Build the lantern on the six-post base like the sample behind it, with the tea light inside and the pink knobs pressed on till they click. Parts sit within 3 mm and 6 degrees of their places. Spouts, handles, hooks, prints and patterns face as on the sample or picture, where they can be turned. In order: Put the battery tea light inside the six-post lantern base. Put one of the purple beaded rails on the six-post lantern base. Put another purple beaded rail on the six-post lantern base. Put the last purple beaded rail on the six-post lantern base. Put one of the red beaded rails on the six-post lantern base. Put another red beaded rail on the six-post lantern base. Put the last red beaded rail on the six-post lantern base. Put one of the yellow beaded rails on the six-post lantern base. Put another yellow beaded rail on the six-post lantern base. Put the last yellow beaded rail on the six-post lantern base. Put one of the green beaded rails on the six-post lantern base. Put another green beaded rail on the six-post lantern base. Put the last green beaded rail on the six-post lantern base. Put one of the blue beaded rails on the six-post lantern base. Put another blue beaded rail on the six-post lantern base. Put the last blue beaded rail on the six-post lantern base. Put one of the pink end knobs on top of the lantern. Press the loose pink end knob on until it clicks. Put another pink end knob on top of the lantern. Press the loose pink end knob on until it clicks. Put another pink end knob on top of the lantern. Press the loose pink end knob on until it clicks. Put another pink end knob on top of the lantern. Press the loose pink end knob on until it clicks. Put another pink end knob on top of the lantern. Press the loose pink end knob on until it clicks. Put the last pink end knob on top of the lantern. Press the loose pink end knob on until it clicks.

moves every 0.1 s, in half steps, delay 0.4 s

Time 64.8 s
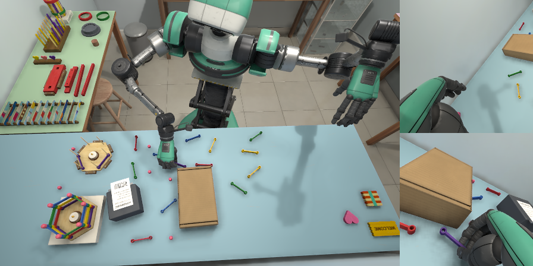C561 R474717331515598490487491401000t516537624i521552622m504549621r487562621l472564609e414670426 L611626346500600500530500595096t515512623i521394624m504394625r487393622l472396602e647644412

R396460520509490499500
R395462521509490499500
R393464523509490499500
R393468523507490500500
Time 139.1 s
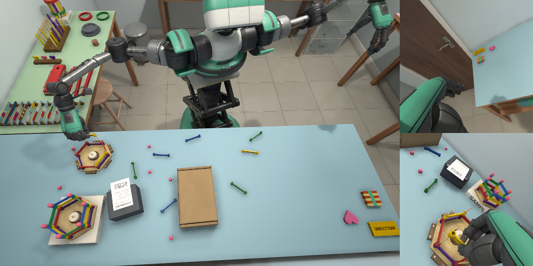C561 R378694355500600503525503403000t517542624i521557623m503553623r488551619l472566610e406659449 L662627426500600500462500593096t515512623i521394624m504394625r487393622l472396602e646644500

hold
hold
hold
hold
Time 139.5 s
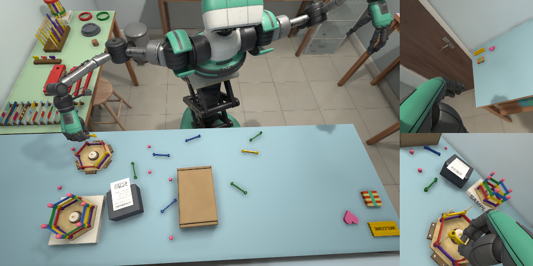C561 R376696355501600503525503403000t517542624i521557623m503553623r488551619l472566610e406659449 L660626426501600500462500593096t515512623i521394624m504394625r487393622l472396602e646643500

R500500500
hold
R498500501500498497500
R497502502502498496500
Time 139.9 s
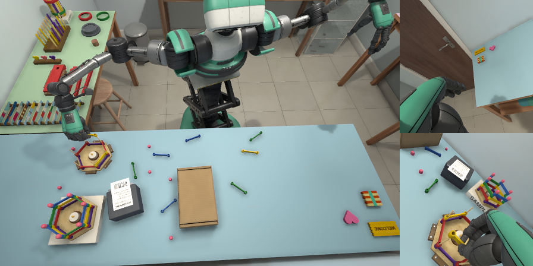C561 R377695355501600503525503403000t517542624i521557623m503553623r488551619l472566610e406659449 L661626426500600500462500593096t515512623i521394624m504394625r487393622l472396602e646644500

R495504503502498496500
R497506502500498497500
R498506501
R500508500
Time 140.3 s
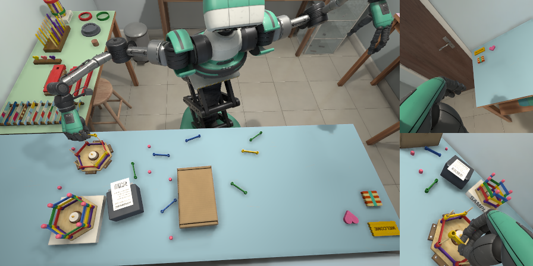C561 R377695355501600503526503403000t517542624i521557623m503553623r488551619l472566610e406659448 L661626426500600500462500593096t515512623i521394624m504394625r487393622l472396602e646644500

R500510500
R500514500
R500526500
R500540500
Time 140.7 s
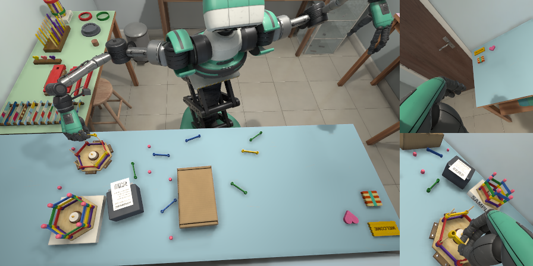C561 R377696355503600504527503404000t517542624i521557623m503553623r488551619l472566610e406659448 L661626426500600500462500593096t515512623i521394624m504394625r487393622l472396602e646644500

R501552502
R501554502
R500542500
R500524500
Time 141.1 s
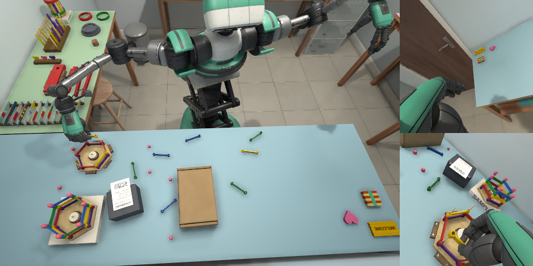C561 R377700355503600504527503404000t517542624i521557623m503553623r488551619l472566610e406660448 L661626426500600500462500593096t515512623i521394624m504394625r487393622l472396602e646644500

R500508500
hold
hold
Rt500511496i500493498m501498499r500501501
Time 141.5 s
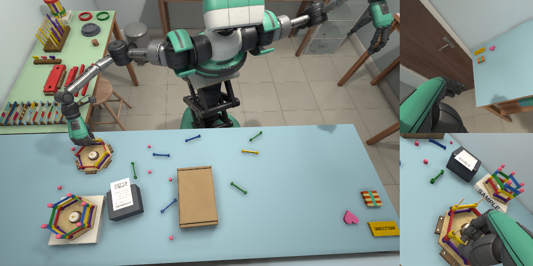C561 R377710355503600504527503404000t517542624i521557623m503553623r488551619l472566610e407663448 L661626426500600500462500593096t515512623i521394624m504394625r487393622l472396602e646644500

Rt500503499i500498500m500499500r500500501
Rt500499500i500501500m500501500r500501500l500501500
R500496497t500499500i500501500r500501499l500502500
R500480497t500498500i500502500m500502500r500503499l500503500
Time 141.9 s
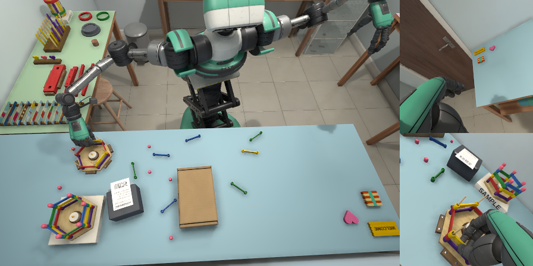C561 R377711355503600504527503404000t517542624i521557623m503553623r488551619l472566610e407663448 L661626426500600500462500593096t515512623i521394624m504394625r487393622l472396602e646644500

R499460498t500498500i500503500m500503500r500503500l500503500
R500438500t500496500i500504500m500504500r500504500l500503500
R503428498t500494500m500504500r500505501l500501500
R517434490t499494500i500503501m500504501r500506502l500498500
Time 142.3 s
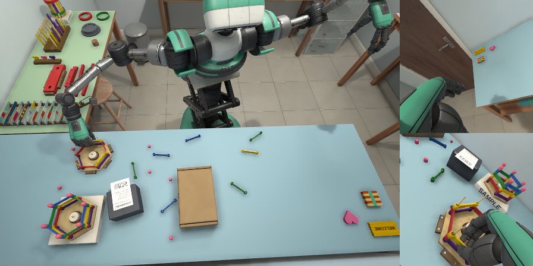C561 R377710355503600504527503404002t517540624i521558624m504555624r488553619l472567610e407663448 L661626426500600500462500593096t515512623i521394624m504394625r487393622l472396602e646644500

R536452482m500504501r500505502l500496500
R563468467500502500500t499497500i500500501r500504501e498498494
R586480455500504500500t499498500
R601486449500506500500r500502501
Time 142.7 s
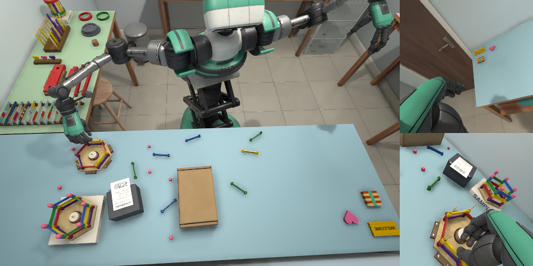C561 R377698355503600503527503404011t517535624i521562624m504559624r488558619l472570610e406660448 L661626426500600500462500593096t515512623i521394624m504394625r487393622l472396602e646644500

R607492453
R609496456500504500500
R608500459497504500500
R611500462497504500500e495492472
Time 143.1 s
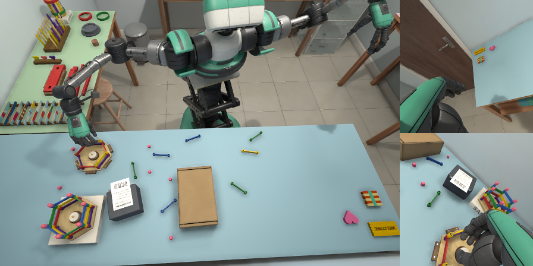C561 R391692348503600504525503403016t516531624i521563625m504562625r488563621l472566610e406658447 L661626426500600500462500593096t515512623i521394624m504394625r487393622l472396602e646644500

R612500467499504498500e494492467
R613502468500504500500e494492460
R613504473498504501500
R614504477498504501500
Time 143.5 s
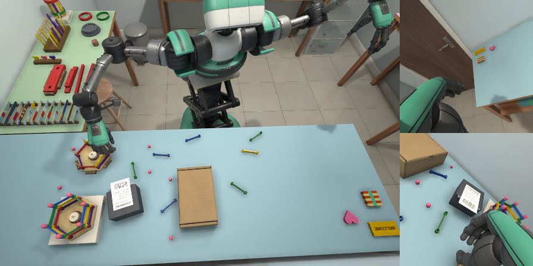C561 R412692339503600503522502403017t516531624i521562625m504562625r488564622l472566610e404655444 L661626426500600500462500593096t515512623i521394624m504394625r487393622l472396602e646644500

R615502479497504500500
R613506483500506500500
R613506486
R615508489500504500500
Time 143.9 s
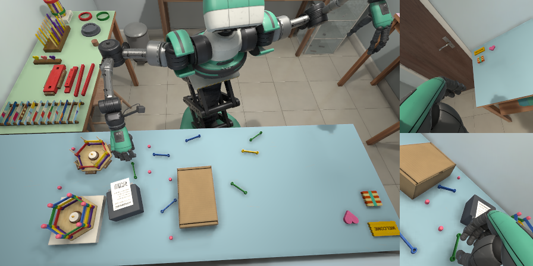C561 R435692333502600503520502402017t516531624i521562625m504562625r488564622l472566610e403653436 L661626426500600500462500593096t515512623i521394624m504394625r487393622l472396602e646644499

R617508492497504500500
R615508496497504500500
R615508499500504500500
R614510502500506500500
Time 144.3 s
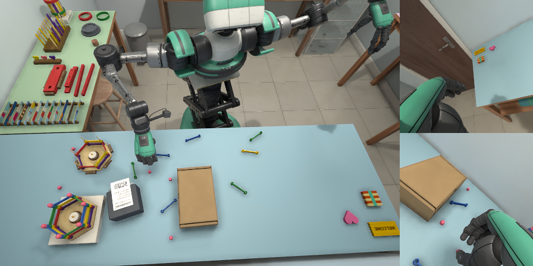C561 R458693329502600502517502401017t516531624i521562625m504562625r488564622l472566610e403650423 L661626426500600500462500593096t515512623i521394624m504394625r487393622l472396602e646644499

R617510505
R616510508498504501500e557498398
R614512512498504501500e566492401
R614512514498504501500e577492405
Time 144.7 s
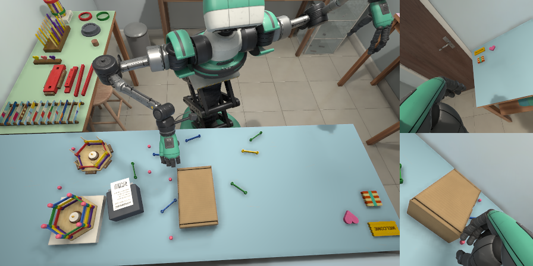C561 R482695328502600502514502401017t516531624i521562625m504562625r488564622l472566610e407649405 L661626426500600500462500593096t515512623i521394624m504394625r487393622l472396602e646644499

R613516517500504500500e586498411
R614514522500504500500
R612516526500506500500
R611516528
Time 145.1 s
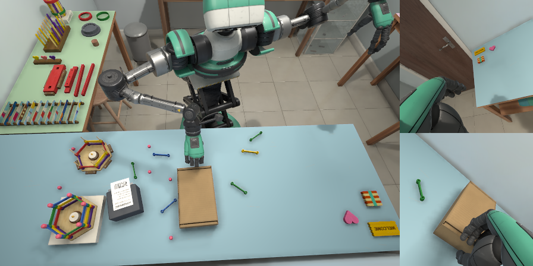C561 R505697330501600501511501401017t516531624i521562625m504562625r488564622l472566610e418648385 L661626426500600500462500593096t515512623i521394624m504394625r487393622l472396602e646643500

R611520531498504501500e612506444
R609522532498504501500e619506454
R609524535497504500500e618508465
R604528539499504498500e614516477
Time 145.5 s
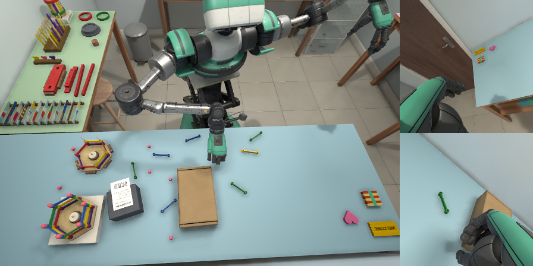C561 R528701334501600501507501400017t516531624i521562625m504562625r488564622l472566610e437648368 L661626426500600500462500593096t515512623i521394624m504394625r487393622l472396602e646643500

R598532540500504500500e611518487
R584536538500504500500e598522496
R567538531e578522503
R541534520
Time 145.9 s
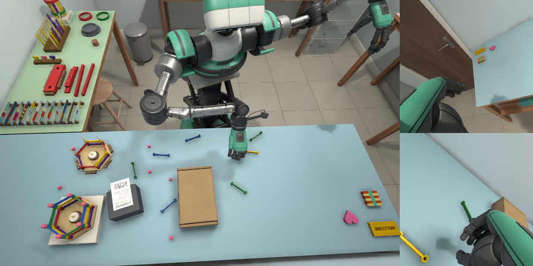C561 R550705341500600500505500400017t516531624i521562625m504562625r488564622l472566610e460650358 L661626426500600500462500593096t515512623i521394624m504394625r487393622l472396602e646644500

R520526510
R505514504
R500504500500502500500
R499500498
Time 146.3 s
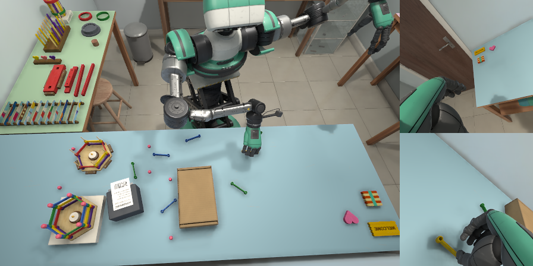C561 R566713348500600500502500400017t516531624i521562625m504562625r488564622l472566610e480654357 L662626426500600500462500593096t515512623i521394624m504394625r487393622l472396602e646643500

hold
hold
R499508498
R500518497499498498500
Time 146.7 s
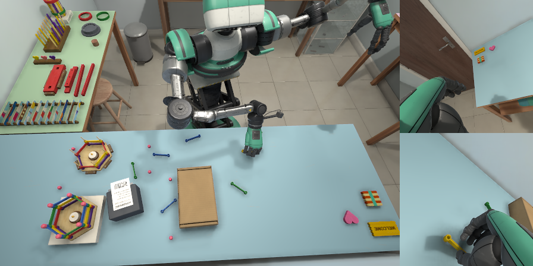C561 R567715348500600500501500400017t516531624i521562625m504562625r488564622l472566610e483656357 L661626426500600500462500593096t515512623i521394624m504394625r487393622l472396602e646643500

R500524497
R499524498
R499518498
R500512500
R501504502
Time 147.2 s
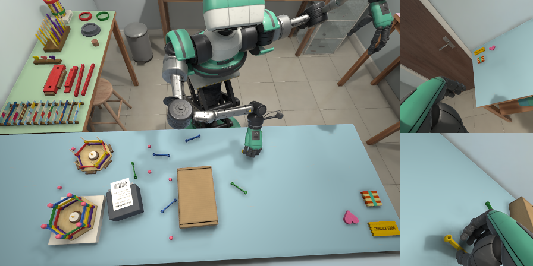C561 R567717348500600500502500400017t516531624i521562625m504562625r488564622l472566610e483657357 L661626426500600500462500593096t515512623i521394624m504394625r487393622l472396602e646643500

hold
R500500500
hold
hold
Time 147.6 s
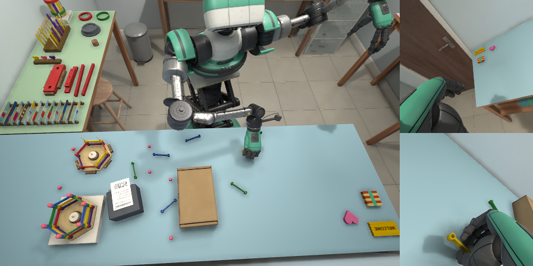C561 R567721348500600500502500400017t516531624i521562625m504562625r488564622l472566610e483659357 L661626426500600500462500593096t515512623i521394624m504394625r487393622l472396602e646643500

Ri500491497m500494499r499494499
Rt501512498
Ri500491497m501494499r500494499
Ri499492497m501494499r501494499
Rt500505499i499492496m501493498r501495499
Ri499491496m500493498
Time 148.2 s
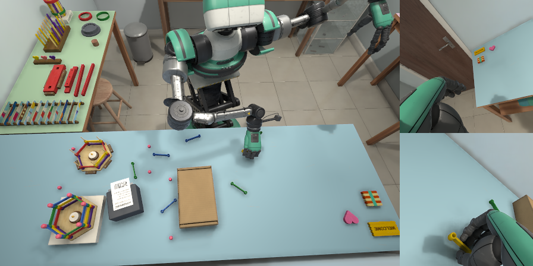C561 R567721348500600500502500400013t515531624i521558624m503559624r487561621l472566610e483659357 L661626426500600500462500593096t515512623i521394624m504394625r487393622l472396602e646643500

Ri500491496m500492497
Ri500491496m500492496r500499500
Ri500491496m501492495
Ri499492495
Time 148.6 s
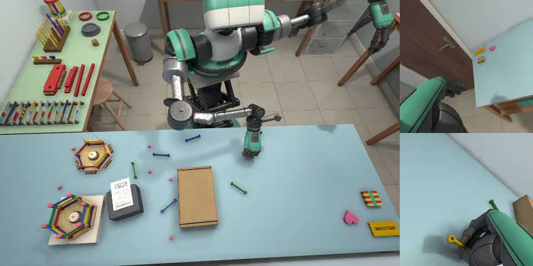C561 R567721348500600500502500400000t516538624i521552621m504553623r488554620l472566610e483659357 L661626426500600500462500593096t515512623i521394624m504394625r487393622l472396602e646643500

hold
hold
R478490496501504502500
R454478491501506502500
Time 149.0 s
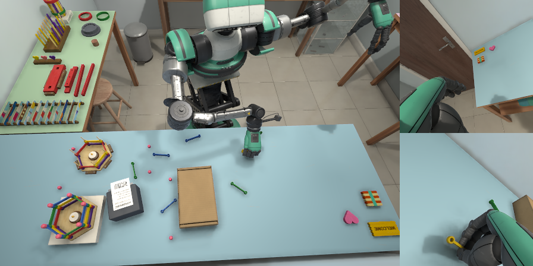C561 R567721348500600500502500400000t516535624i522548620m505549621r488553620l472566610e483659357 L661626426500600500462500593096t515512623i521394624m504394625r487393622l472396602e646643500

R424468483503512500500e432478495
R403468478504514499500e411476500
R389470476504516499500e397478507
R386472476504516499500e391484517
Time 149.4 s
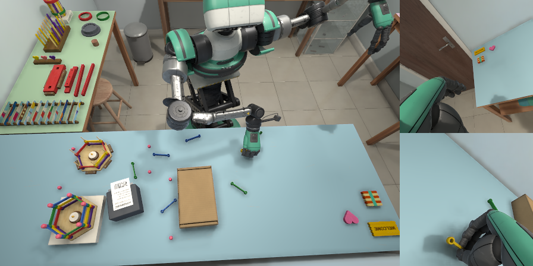C561 R565720347500600500501500400000t516534625i521547619m505548620r488553620l472566610e482659357 L662626426500600500462500593096t515512623i521394624m504394625r487393622l472396602e646643500

R385476477506518501500e394484524
R386476478506518501500e396484533
R386476478506518501500e399482541
R384478480506516501500
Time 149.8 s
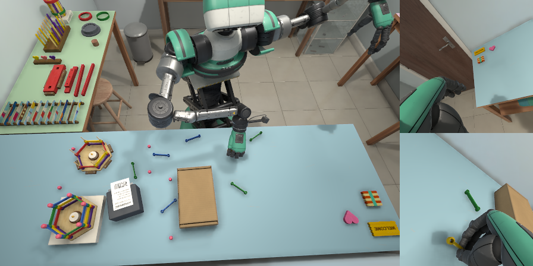C561 R545714343501600502491502400000t516533625i521546618m505547620r488553620l472566610e465655357 L661626426500600500462500593096t515512623i521394624m504394625r487393622l472396602e646643500

R384480480506516501500
R384480480504516499500
R384480480504516499500
R384482482504516499500
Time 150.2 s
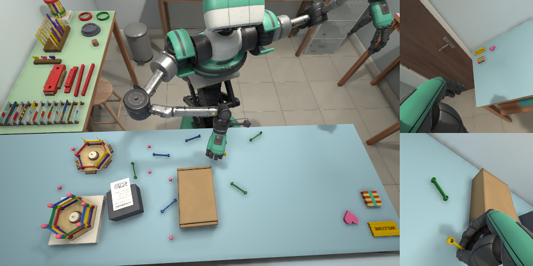C561 R522709339502600506479506402000t516533625i521546618m505547620r488553620l472566610e444651364 L661626426500600500462500593096t515512623i521394624m504394625r487393622l472396602e646643500

R384480482504516499500
R383482485504518499500
R383482485504518499500
R382484486504516499500
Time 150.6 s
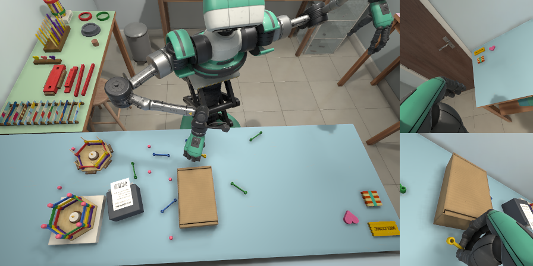C561 R499705335503600509469509406000t516533625i521546618m505547620r488553620l472566610e425650377 L661626426500600500462500593096t515512623i521394624m504394625r487393622l472396602e646644500

R382484486504516499500
R382484486504516499500e470502571
R383484488504516499500e476504566
R384484490503516498500e483508559
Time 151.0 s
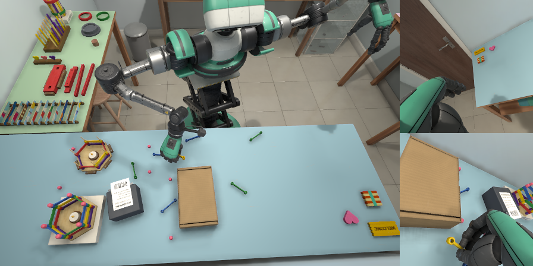C561 R476702332506599511458513410000t516533625i521546618m505547620r488553620l472566610e412649394 L661626426500600500462500593096t515512623i521394624m504394625r487393622l472396602e646644500

R383484491503516498500
R381486492503516498500
R382486494504516499500
R382488494504516499500
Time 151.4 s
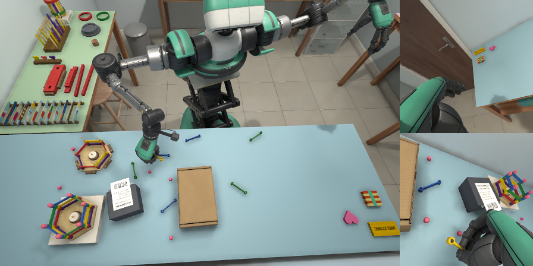C561 R452699330508599514448516416000t516533625i521546618m505547620r488553620l472566610e406649409 L661626426500600500462500593096t515512623i521394624m504394625r487393622l472396602e646644500

R380488495503518498500e496506525
R382488496503518498500e497508517
R381488499503516498500 Le500500500
R381492499503516498500
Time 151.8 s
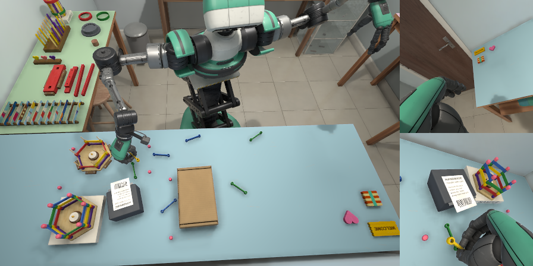C561 R428696328512598515440519423000t516533625i521546618m505547620r488553620l472566610e404649418 L661626426500600500462500593096t515512623i521394624m504394625r487393622l472396602e646644500

R381494499503516498500
R381492499502516499500
R381496502502516499500
R384498502502516499500
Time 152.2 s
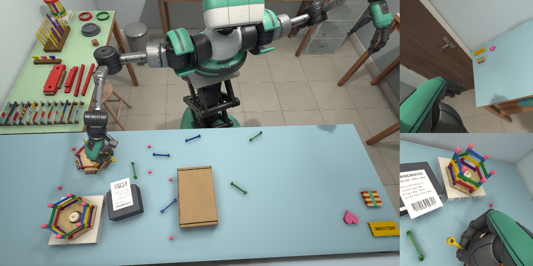C561 R404694328516597516432523431000t516533625i521546618m505547620r488553620l472566610e403650422 L661626426500600500462500593096t515512623i521394624m504394625r487393622l472396602e646643501

R394504503503516498500
R411510503502514499500
R440514502500510500500
R464516501
